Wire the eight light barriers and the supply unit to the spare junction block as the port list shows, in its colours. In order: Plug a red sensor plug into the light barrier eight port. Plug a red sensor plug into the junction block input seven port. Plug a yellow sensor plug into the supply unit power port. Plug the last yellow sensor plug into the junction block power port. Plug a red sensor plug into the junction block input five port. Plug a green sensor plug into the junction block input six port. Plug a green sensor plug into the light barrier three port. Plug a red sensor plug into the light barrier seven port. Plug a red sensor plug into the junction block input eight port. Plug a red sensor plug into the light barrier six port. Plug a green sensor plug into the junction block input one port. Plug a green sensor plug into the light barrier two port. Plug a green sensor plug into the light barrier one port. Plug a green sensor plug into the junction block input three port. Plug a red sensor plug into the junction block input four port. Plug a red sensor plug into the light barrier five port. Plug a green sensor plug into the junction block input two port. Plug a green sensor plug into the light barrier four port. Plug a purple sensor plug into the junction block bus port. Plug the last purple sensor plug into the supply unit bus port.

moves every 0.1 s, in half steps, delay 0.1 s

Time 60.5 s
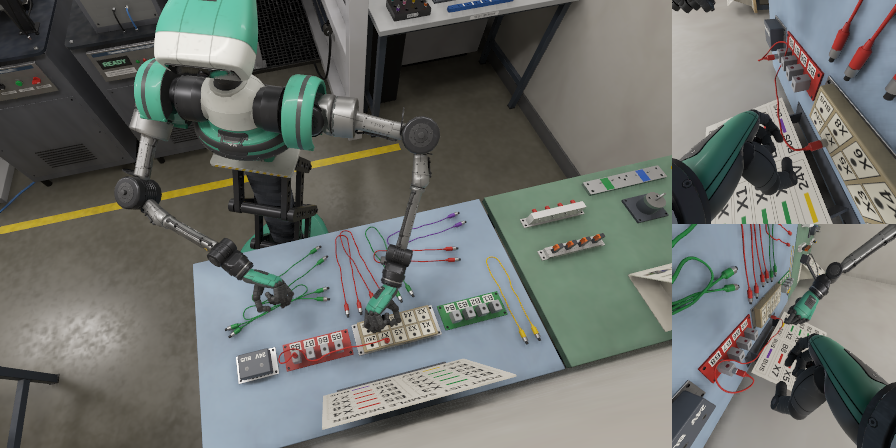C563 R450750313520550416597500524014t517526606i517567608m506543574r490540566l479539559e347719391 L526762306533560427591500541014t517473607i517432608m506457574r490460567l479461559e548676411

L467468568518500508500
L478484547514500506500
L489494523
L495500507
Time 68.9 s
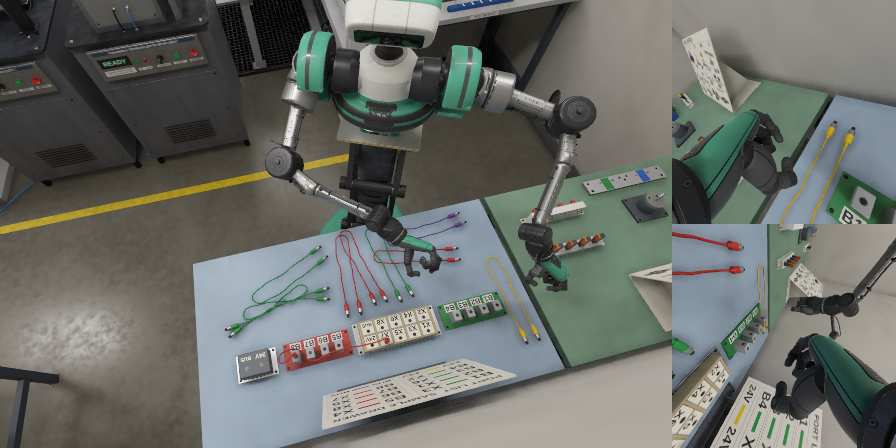C563 R557750338521550416597500524014t517526606i517567608m506543574r490540566l479539559e453719416 L645763332494597476403499523014t517473607i517432608m506457574r490460567l479461559e650687424

L511470479476454500500
L509472484477460499500
L506474486480466499500
L506476489483472499500e491498481
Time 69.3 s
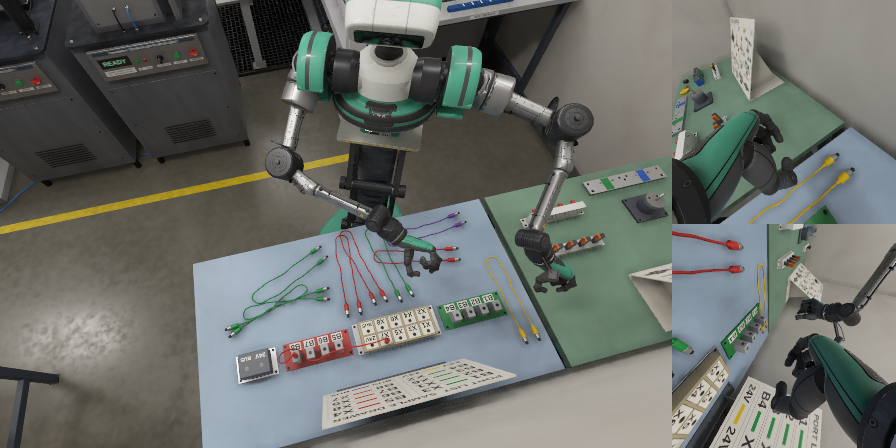C563 R557750338521550416597500524014t517526606i517567608m506543574r490540566l479539559e453719416 L647757327504591459400501492014t517473607i517432608m506457574r490460567l479461559e648689420

L505480493486478499500
L503484495489484499500
L502492496493490498500
L501496499496494498500
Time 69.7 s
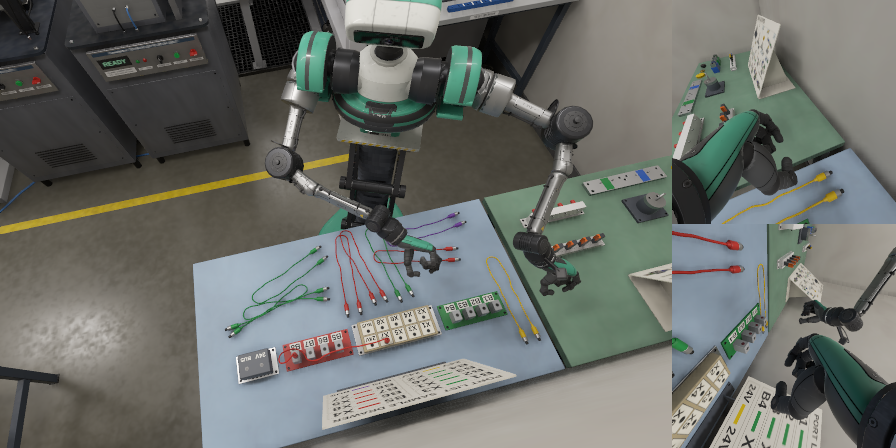C563 R557750338521550416597500524014t517526606i517567608m506543574r490540566l479539559e453719416 L649753325511587452403500477014t517473607i517432608m506457574r490460567l479461559e647689418

L500498500
hold
hold
hold
L500510497
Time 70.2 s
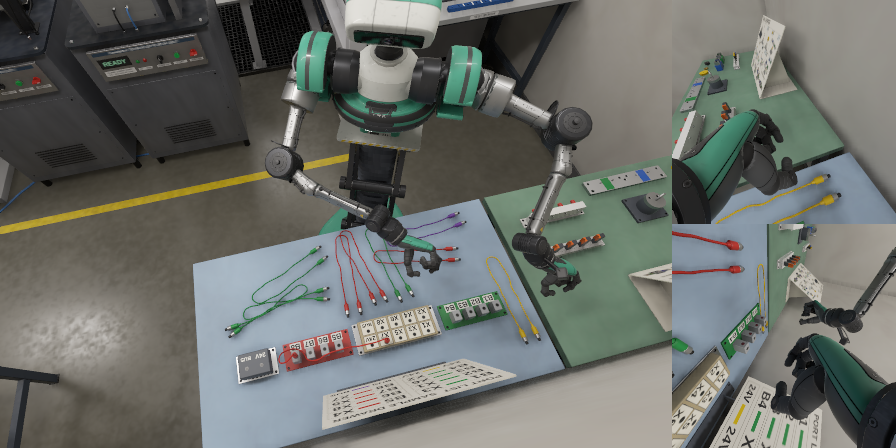C563 R557750338521550416597500524014t517526606i517567608m506543574r490540566l479539559e453719416 L649753325512586451403500475014t517473607i517432608m506457574r490460567l479461559e647689418

L502524493t500503500i500497500
L503548489t499509500i499492500
L505570485t498512504i498487504
L505586482t497515510i498488509
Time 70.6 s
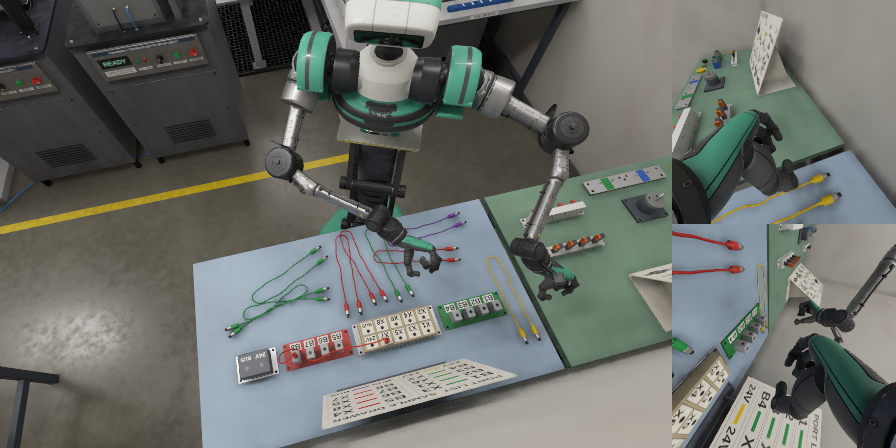C563 R557750338521550416597500524014t517526606i517567608m506543574r490540566l479539559e453719416 L649762323512587451403500475026t516481608i516425609m506457574r490460567l479461559e644692415

L505588482500502500500t498510509i499493508
L504574486i500495505e475526475
L502554490t499502502
L500528494500500500500t500501501i500498501
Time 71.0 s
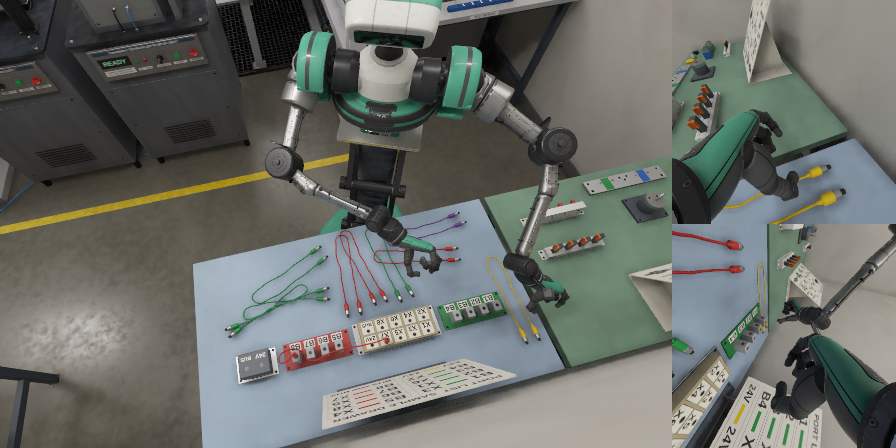C563 R557750337521550416597500524014t517526606i517567608m506543574r490540566l479539559e453719416 L650778319512586451403500476041t514491617i515415617m506457574r490460567l479461559e639698409

L500512500t501500500
hold
hold
hold
L502508490
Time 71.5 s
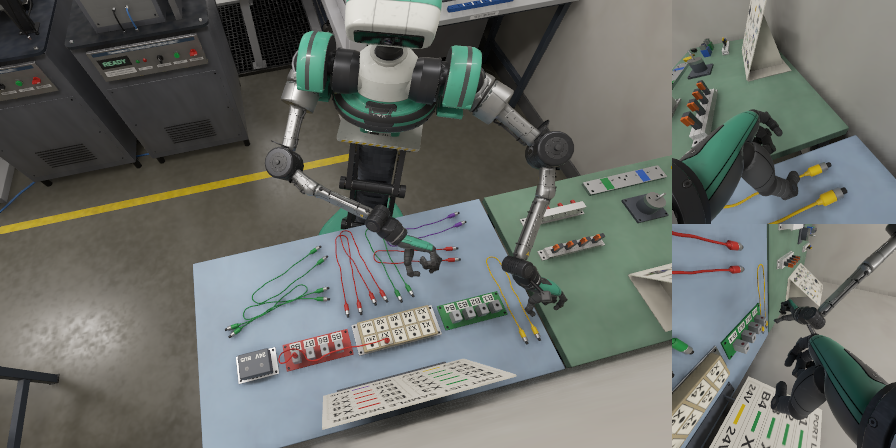C563 R557750338521550416597500524014t517526606i517567608m506543574r490540566l479539559e453719416 L650779319512587452403500476041t515491617i515415618m506456574r490460567l479461559e638699409

L506518476
L508530461500498500500
L510538454
L508542464
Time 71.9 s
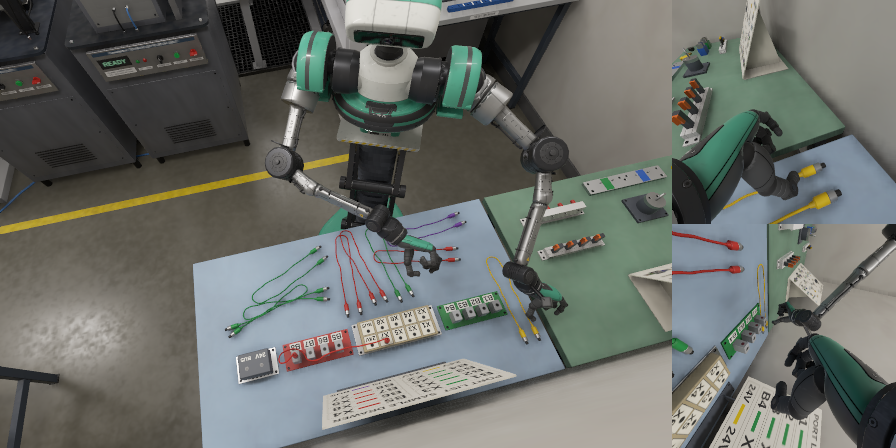C563 R557750338521550416597500524014t517526606i517567608m506543574r490540566l479539559e453719416 L652784313512587452403500475041t515491617i515415618m506456574r490460567l479461559e631704403

L504538478
L496530490
L488522495
L476512494
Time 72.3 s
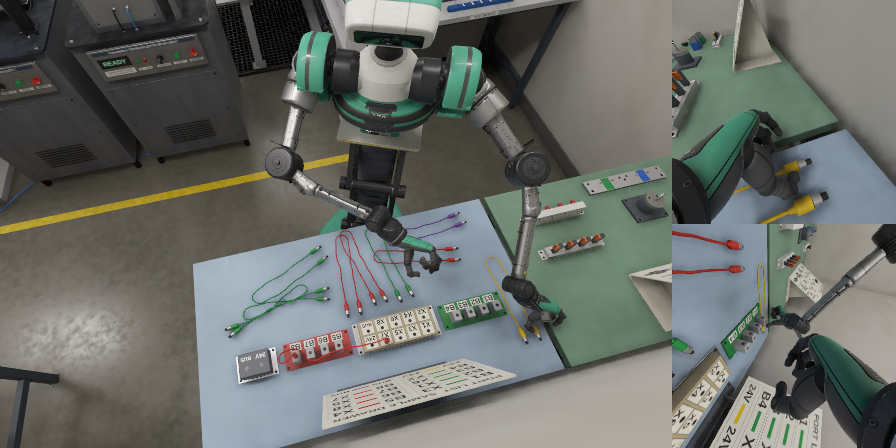C563 R557750338521550416597500524014t517526606i517567608m506543574r490540566l479539559e453719416 L652791309512587452403500475041t516491617i515414618m506456574r490460567l479461559e624709399

L465510491
L460508488t498503500
L464502489t497504501
L478490496t496505501
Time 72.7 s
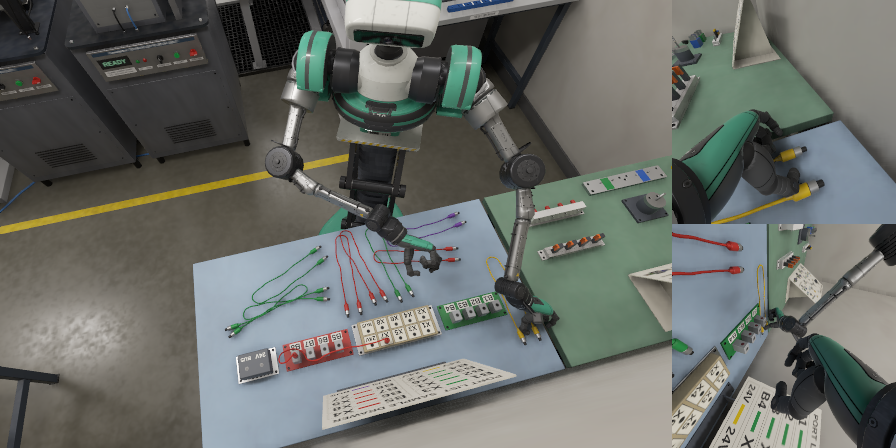C563 R557750338521550416597500524014t517526606i517567608m506543574r490540566l479539559e453719416 L646792307512586451403500475038t518488616i515414618m506456574r490460567l479461559e621710398

L489476502t497501498
L497470511t500492490e528476507
L505472520t502488490
L504476526t502489493
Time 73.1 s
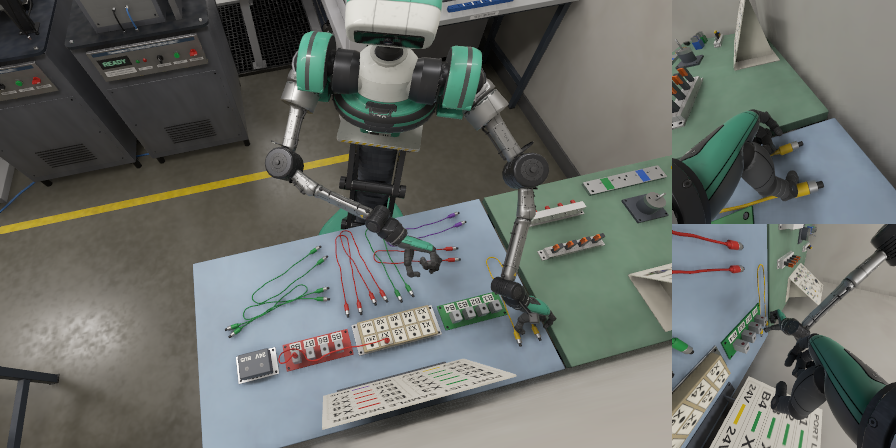C563 R557750337521550416597500524014t517526606i517567608m506543574r490540566l479539559e453719416 L644788308512587451403500475035t515486611i515414618m506456574r490460567l479461559e626706399

L504478526t501495499i500501500
L503480524t500495499i501515494m500500499r500499498l500500499
L502482523t500502500i500502497m500500501r500500499l500500501
L502486520t500500499i501504491l500500501
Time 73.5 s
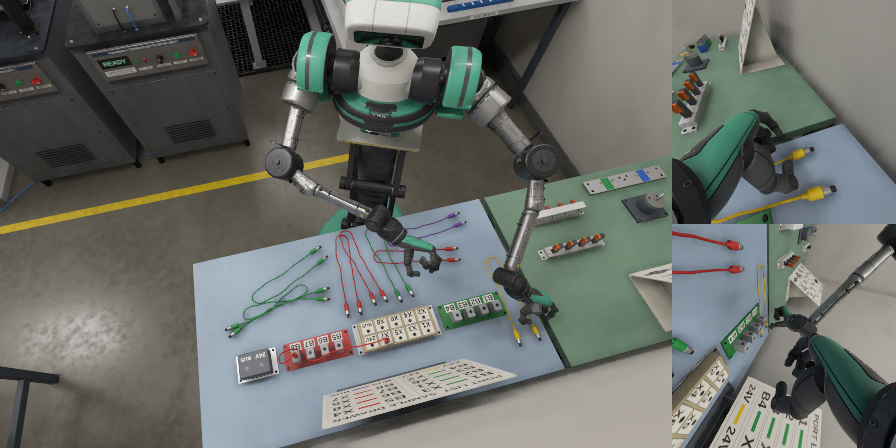C563 R557750338521550416597500524014t517526606i517567608m506543574r490540566l479539559e453719416 L645783314512587452403500475023t516477607i515423615m506456574r490460566l479461559e633703403

L501490516i501504494m500500501r500500501
Lt500499500i501509495
L500498503t500499500
Lt500499500
